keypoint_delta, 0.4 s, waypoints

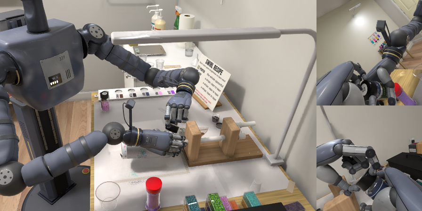R 79 607 705, 60 52 60, 78 -22 -59, 41, tips 15 21 124, 21 76 125, 4 77 125, -12 75 122, -28 77 109. L 60 560 694, -11 82 -56, 34 56 76, 23, tips 19 -21 107, 17 -72 108, 6 -45 63, -10 -43 56, -22 -42 51. Base. Camera 811, 2 56 83, 100 -3 0

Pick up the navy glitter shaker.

R499499501515498488488506508t500504500i500492500m500492500r500493500l500492500 L499499499496493491507510513t501477491i504522489m500500500r500501500l500500500 B500500500
